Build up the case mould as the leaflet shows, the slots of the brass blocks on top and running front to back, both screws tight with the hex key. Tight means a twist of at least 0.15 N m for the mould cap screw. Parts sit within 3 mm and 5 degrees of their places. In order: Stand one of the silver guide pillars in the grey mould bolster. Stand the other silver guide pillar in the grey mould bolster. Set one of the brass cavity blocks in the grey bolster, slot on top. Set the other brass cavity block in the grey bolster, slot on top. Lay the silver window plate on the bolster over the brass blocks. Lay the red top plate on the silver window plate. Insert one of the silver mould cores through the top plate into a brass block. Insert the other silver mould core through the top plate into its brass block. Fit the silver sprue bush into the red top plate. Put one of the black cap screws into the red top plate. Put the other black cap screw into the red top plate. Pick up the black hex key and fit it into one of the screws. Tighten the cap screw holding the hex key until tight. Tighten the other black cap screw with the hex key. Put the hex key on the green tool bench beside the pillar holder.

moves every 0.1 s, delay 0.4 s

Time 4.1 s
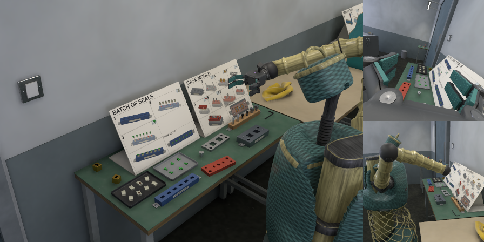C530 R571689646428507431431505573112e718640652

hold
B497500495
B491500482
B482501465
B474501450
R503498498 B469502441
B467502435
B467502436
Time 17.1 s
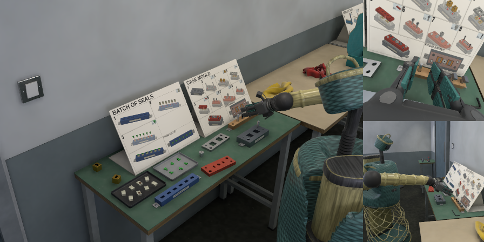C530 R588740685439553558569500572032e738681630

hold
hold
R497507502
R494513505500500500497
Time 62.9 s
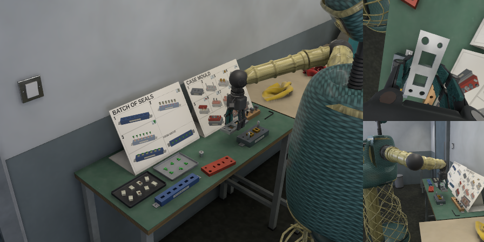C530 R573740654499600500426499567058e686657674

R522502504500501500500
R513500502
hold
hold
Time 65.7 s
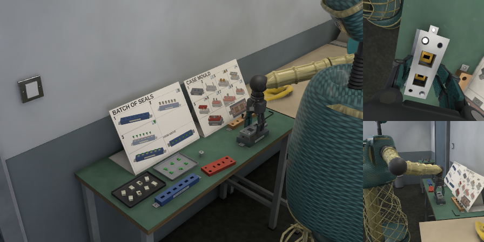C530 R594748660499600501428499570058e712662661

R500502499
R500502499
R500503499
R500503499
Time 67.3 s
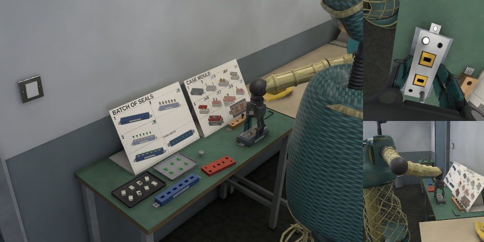C530 R595753660499600501428499569058e710662662

hold
R500499500
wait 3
R500494500
R500487499
R499479498
R496475496
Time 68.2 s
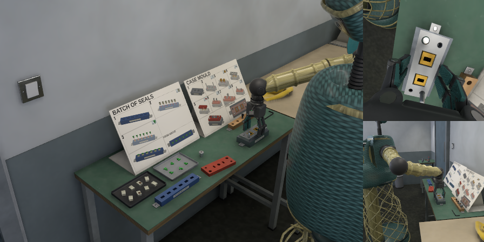C530 R595753660499600500428499570070e711662662

R489479486500501500500
R480486474500502500504
R472493465500503499500
R468497460500504499503
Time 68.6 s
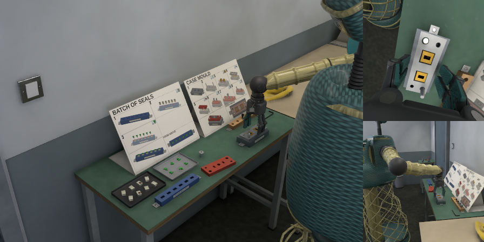C530 R594747660499600501428499569070e712662661

R467499459500504500500
R468499458500503500500
R468499458499503500500
R467500458499504501505
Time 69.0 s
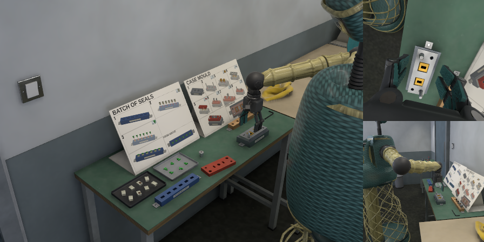C530 R587741650499600501430499571074e704661666

R467502459499504501500
R469503460499503500500e437492512
R473505465500502500500e443496508
R477507470500502500500e451498505
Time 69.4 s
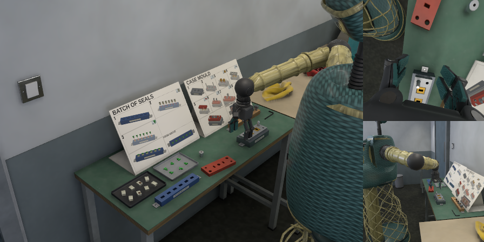C530 R573741632500600501434499575077e681657676

R480509475499502501500
R482512477499501501503
R483516478
R484517479500501500500
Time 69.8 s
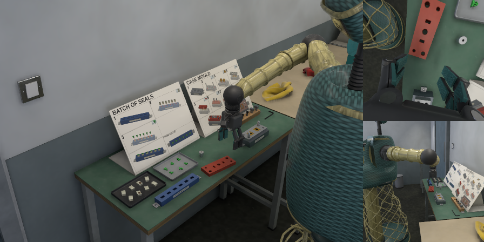C530 R560742615500600501438499578082e655653681

R487514483
R490511487
R495506493
R499502497
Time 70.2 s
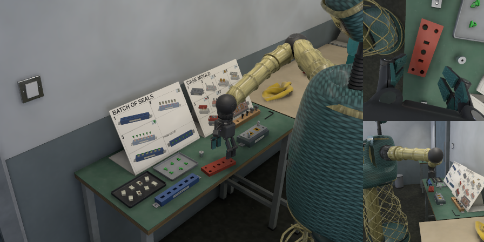C530 R551748605500600500440500580085e636653682

hold
hold
R501506500500501501497
R501513500500501501496
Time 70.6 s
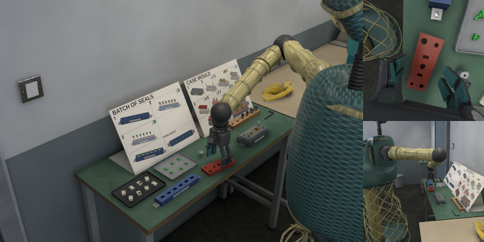C530 R547753600501600501440500580085e625654681

R502516500499500500500e499509499
R501514500e500507500
R501509500e500504500
R500504500e500502500
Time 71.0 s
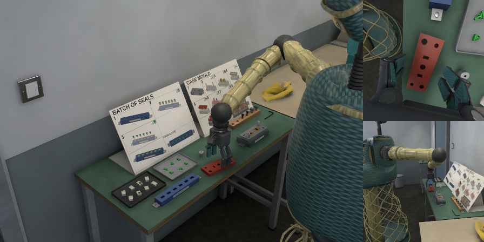C530 R547754599500600501441499581082e625654681

R500502500
R500500500
R500500500500500500460
R500500499500500500460
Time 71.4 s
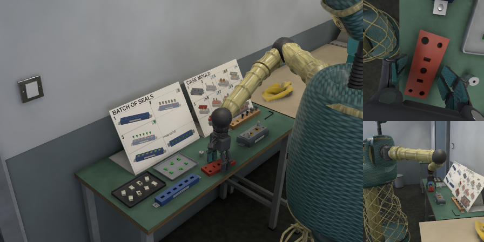C530 R548760600500600500441500581081e624657680

R500500499500500500460
R500500499500500500460
R500500499500500500490
R500500499500500500490
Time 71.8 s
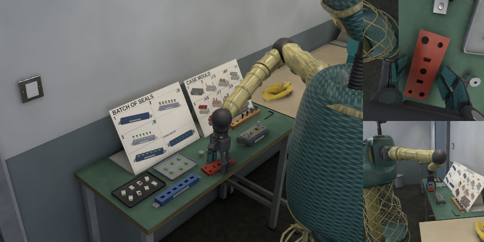C530 R548760600500600500441500581080e625657680

R500500500500500500490
hold
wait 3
R500495500
R501489501
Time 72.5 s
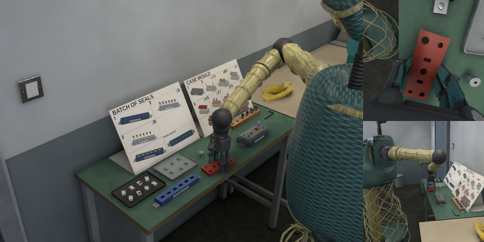C530 R548760600500600500441500580058e625657680

R507477508
R513467516500499500500
R520460524
R523461529501498500500
R526469534501497500500
R529478538500497500500
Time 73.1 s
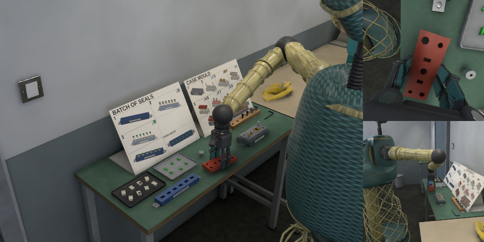C530 R550755603500600500440500580058e628656681

R532486540500497500500
R534491541501496500500
R534495541501496500500
R532496541500496500500
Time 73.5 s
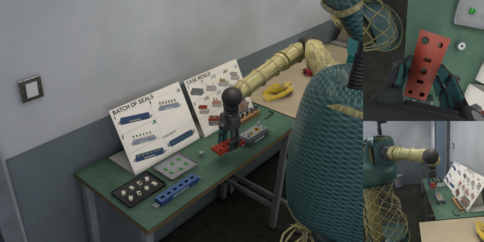C530 R560741616500600500437500578058e653652681

R530497539500496499500
R528498535501497499500
R524499530501498500500e533503484
R521498526501498500500e530503485
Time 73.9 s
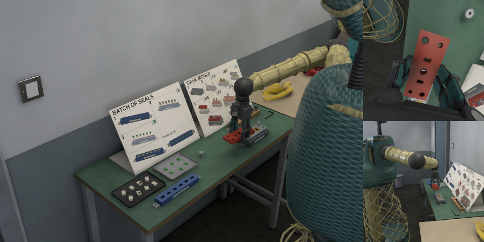C530 R574739634499600500433500574058e682657675

R520499524501498500500e524503486
R518499523e521502487
R517500519500499500500e517504488
R512498515e515504490
